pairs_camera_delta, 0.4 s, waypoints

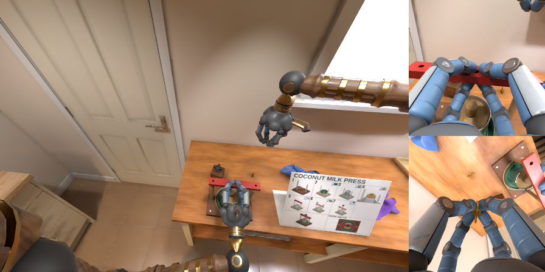R 297 22 728, 0 71 71, -100 -1 0, 13, tips 0 -15 179, 15 0 179, 0 17 178, -18 0 179. L 141 228 727, 10 -73 68, 62 -48 -62, 16, tips 0 18 178, 18 4 176, -1 -18 177, -16 -6 177. Base. Camera 1749, 0 -71 -71

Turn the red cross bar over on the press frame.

R: position x=+0 y=+0 z=+0 rotation rx=+0.0 ry=+0.1 rz=-0.1 grip=-12 thumb thumb_x=+0 thumb_y=+8 thumb_z=-4 index index_x=-11 index_y=-4 index_z=-6 middle middle_x=-2 middle_y=-8 middle_z=-5 ring ring_x=+12 ring_y=+1 ring_z=-6 | L: position x=+0 y=+3 z=+3 rotation rx=+0.0 ry=+0.0 rz=+0.6 grip=-14 thumb thumb_x=-2 thumb_y=-20 thumb_z=-12 index index_x=-17 index_y=-17 index_z=-11 middle middle_x=+14 middle_y=+21 middle_z=-13 ring ring_x=+20 ring_y=+18 ring_z=-14 | base forward=+0 left=+0 turn_left=+0.0
